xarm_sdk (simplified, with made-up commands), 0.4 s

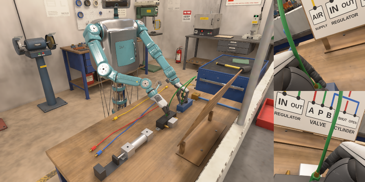R 630 -159 75, 21 34 -92, 90 -43 4, 2, tips 15 35 124, 16 59 126, 7 45 62. L 631 27 72, 12 -25 -96, -90 -44 0, 0, tips 15 -38 123, 17 -55 125, 6 -45 62. Base. Camera 1094 -918 653, -62 66 -44, 74 68 -2
right.set_servo_cartesian([630.4, -158.6, 74.6, 177.2, -23.2, 65.4])
right.set_gripper_position(20)
right.move_thumb(15.2, 34.9, 123.7)
right.move_index(15.5, 59.5, 125.8)
right.move_middle(6.7, 44.8, 62.4)
left.set_servo_cartesian([630.6, 27.4, 72.3, 179.8, -16.2, -64.0])
left.set_gripper_position(0)
left.move_thumb(15.1, -37.8, 123.2)
left.move_index(17.0, -55.0, 124.7)
left.move_middle(6.3, -45.0, 62.3)
base.move(0.0, 0.0, 0.0)

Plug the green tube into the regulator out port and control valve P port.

right.set_servo_cartesian([628.7, -160.1, 69.6, 177.5, -22.9, 65.2])
right.set_gripper_position(0)
right.move_thumb(15.2, 50.9, 118.4)
right.move_index(18.8, 40.6, 118.8)
right.move_middle(6.7, 44.9, 63.1)
left.set_servo_cartesian([631.1, 27.3, 70.2, 179.9, -15.2, -64.1])
left.move_thumb(17.2, -52.5, 118.3)
left.move_index(19.7, -38.4, 118.1)
left.move_middle(6.2, -45.0, 62.4)
base.move(-0.2, -0.1, 0.0)
